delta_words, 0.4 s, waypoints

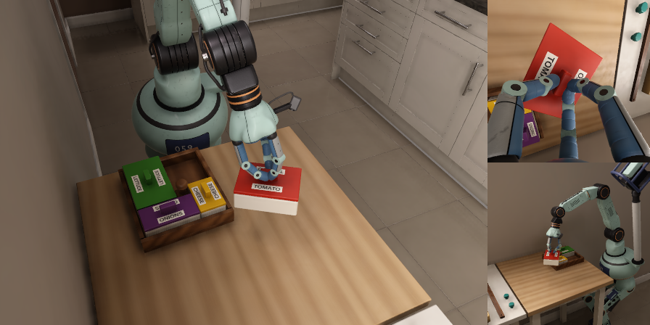R 48 541 553, 28 93 -23, -17 -18 -97, 7, tips 0 -22 146, 6 3 146, -5 2 146. Base. Camera 744, 0 68 73, 100 0 0

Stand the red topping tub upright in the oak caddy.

R left 103 up 5 away 92 tipaway 2 cw 26 open 3t500516493i481490486m519490486 B500500500
